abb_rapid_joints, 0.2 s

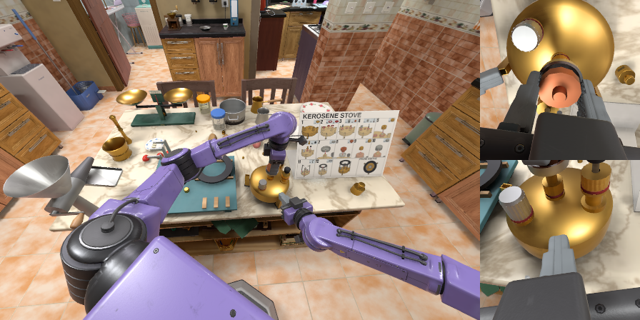R joints 81 29 63 109 -18 38 -95, 490 71 94, 57 68 -47, 77 -64 1, 0. L joints 61 29 124 86 -68 -133 -148, 558 151 159, 0 0 -100, 88 47 0, 45. Torso joints 768. Base. Head 31 49. Camera 115 39 702, 56 34 -75, 51 -86 0
T_ROB_R: MoveAbsJ [81.2,28.6,62.7,109.5,-17.5,38.4,-94.8], vmax, fine, tool0;
T_ROB_R: g_MoveTo 0.0;
T_ROB_L: MoveAbsJ [61.5,29.2,123.7,85.7,-68.1,-132.6,-148.0], vmax, fine, tool0;
T_ROB_L: g_MoveTo 44.7;
Set_torso [768.3];
Set_base [0.0,0.0,0.0];
Set_head [31.0,49.0];

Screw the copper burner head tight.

T_ROB_R: MoveAbsJ [81.2,27.8,62.0,108.4,-16.4,38.1,-95.0], vmax, fine, tool0;
T_ROB_L: MoveAbsJ [61.6,29.1,123.6,85.3,-68.3,-132.5,-148.4], vmax, fine, tool0;
T_ROB_L: g_MoveTo 34.8;
Set_head [30.9,49.0];
